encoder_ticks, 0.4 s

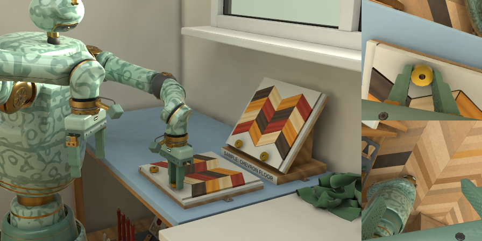R joints -3 115 21 118 142 -98 64, 416 -382 216, 0 0 -100, 0 -100 0, 110. L joints 91 -4 -88 67 113 -107 155, 526 -66 45, -1 1 -100, -77 64 1, 29. Torso joints 232. Base. Camera 925 -1316 628, -28 92 -29, 96 29 0
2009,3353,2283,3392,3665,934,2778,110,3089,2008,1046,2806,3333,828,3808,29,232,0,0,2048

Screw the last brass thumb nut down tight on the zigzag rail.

2009,3353,2283,3391,3665,934,2777,110,3077,2010,1063,2812,3320,819,3682,19,232,0,0,2048
